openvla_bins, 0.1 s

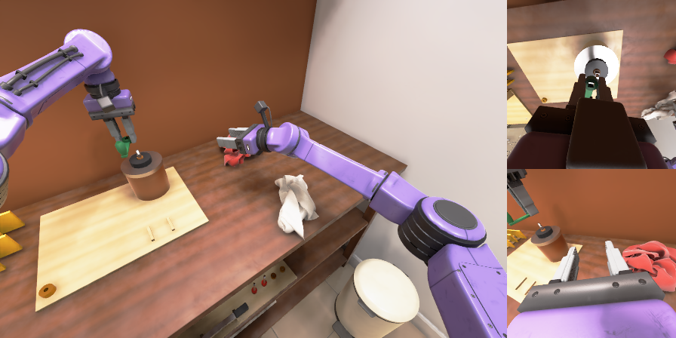R -80 -97 666, -84 -12 54, 50 -56 66, 50. L -351 -85 599, 0 76 65, 95 -21 24, 24. Base. Camera 532, 0 -76 -65

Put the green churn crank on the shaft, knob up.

128 128 128 128 128 128 137 131 131 131 128 127 127 0 128 128 128
